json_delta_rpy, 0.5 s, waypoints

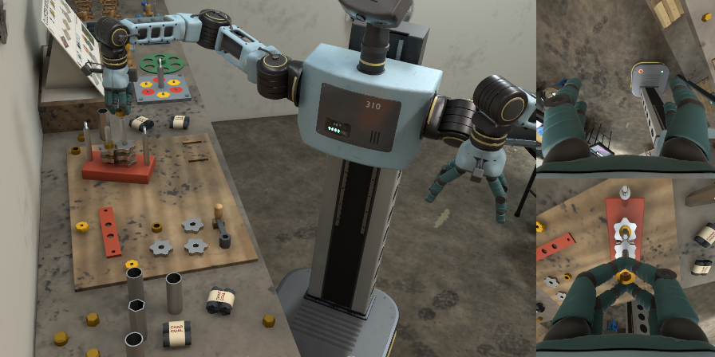R 214 -623 222, -1 0 -100, -93 -35 0, 0, tips 19 -3 129, 19 3 129, -19 4 129, -19 -2 129. L 376 293 364, 0 0 -100, 0 -100 0, 112, tips 19 66 131, 19 -66 131, -19 -66 131, -19 66 131. Base. Camera 1368 267 1051, -75 -29 -59, -40 91 6

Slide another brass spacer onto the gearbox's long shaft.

{"right": {"position": {"x": -1.3, "y": 2.7, "z": -16.9}, "thumb": {"thumb_x": -0.8, "thumb_y": 5.9, "thumb_z": -2.8}, "index": {"index_x": 0.0, "index_y": -11.1, "index_z": -5.9}, "middle": {"middle_x": 0.0, "middle_y": -11.1, "middle_z": -5.9}, "ring": {"ring_x": 0.0, "ring_y": 10.4, "ring_z": -4.8}}, "left": {"position": {"x": -0.2, "y": 0.0, "z": 0.1}}, "base": {"forward": 0.1, "left": 0.0, "turn_left": 0.0}}
